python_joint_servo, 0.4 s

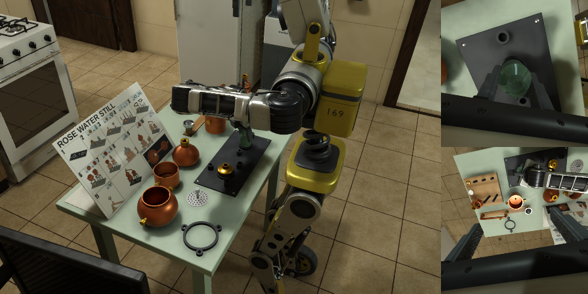R joints 160 35 -114 96 -34 106 -123, 304 -155 536, 0 0 -100, 0 100 0, 110. L joints 84 -2 -115 102 -97 54 -19, 256 -108 60, -14 -21 -97, -83 55 0, 43. Torso joints 462. Base. Camera -114 1033 945, 30 -72 -62, -92 -39 0
right.servo_j([2.788, 0.611, -1.986, 1.679, -0.587, 1.842, -2.149])
right.gripper.move(0.110)
left.servo_j([1.458, -0.031, -1.999, 1.775, -1.694, 0.939, -0.325])
left.gripper.move(0.043)
torso.move(0.462)
base.move(0.000, 0.000, 0.000)

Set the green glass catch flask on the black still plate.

left.servo_j([1.438, -0.034, -2.014, 1.756, -1.709, 0.926, -0.332])
left.gripper.move(0.033)
